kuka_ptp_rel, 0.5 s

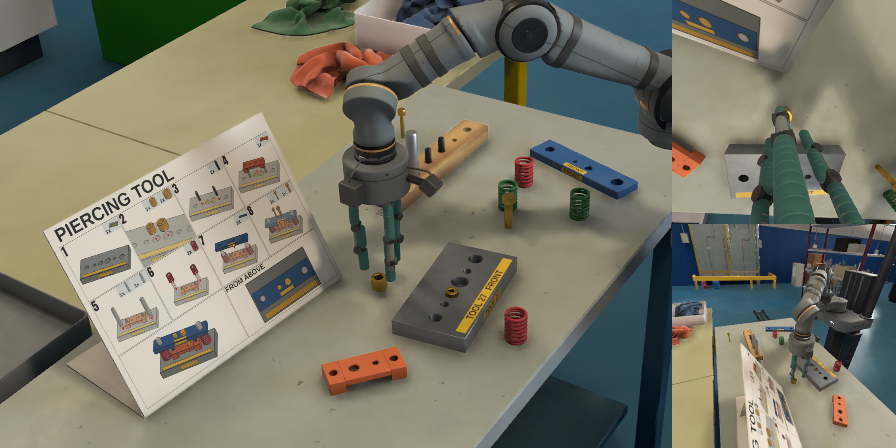R joints -8 -38 52 66 -20 73 -30, 542 359 54, 0 0 -100, 82 -57 0, 46. Torso joints 763. Base. Camera -315 1513 1081, 53 -65 -55, -80 -59 -8

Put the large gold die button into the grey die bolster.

PTP_REL {A1 -0.91, A2 1.69, A3 1.25, A4 -2.19, A5 -0.38, A6 1.19, A7 -1.19}
